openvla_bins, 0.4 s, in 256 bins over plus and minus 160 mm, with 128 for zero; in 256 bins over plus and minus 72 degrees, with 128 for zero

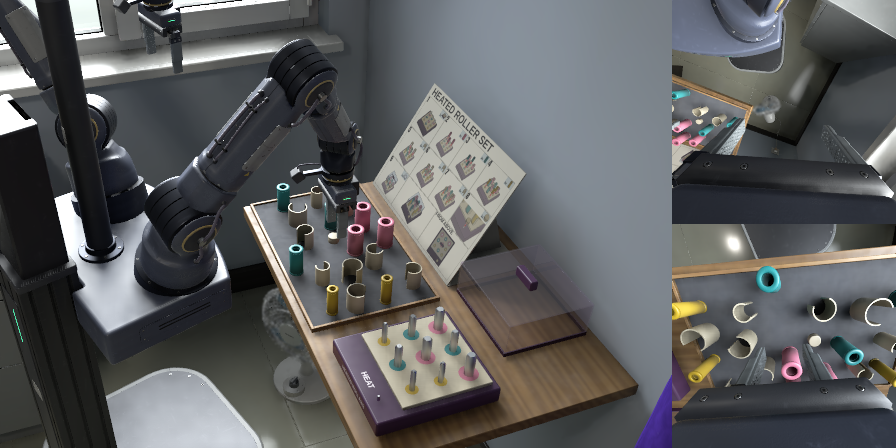R 1 1 1754, -2 80 60, -36 -57 74, 52. L -384 -372 1793, -2 80 60, -62 -48 62, 110. Base. Camera 1161, 2 -80 -60

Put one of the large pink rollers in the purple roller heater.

159 108 137 129 138 136 120 128 128 128 128 128 128 255 128 128 128
